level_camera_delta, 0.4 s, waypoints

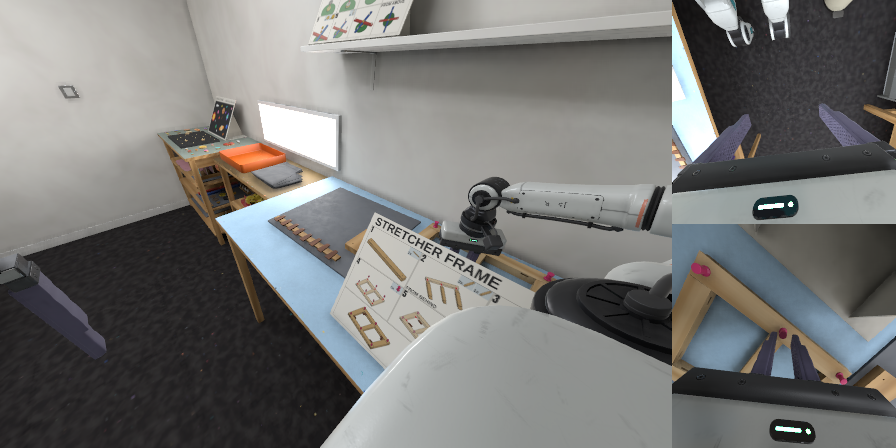R 323 477 423, 1 100 0, -95 0 31, 27. L -331 264 84, 0 100 0, -71 0 -71, 128. Base. Head -45 35. Camera 1352, 0 57 82, 100 0 0

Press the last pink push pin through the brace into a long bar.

R468477567506500498505 L500500500 B500500500 E500500
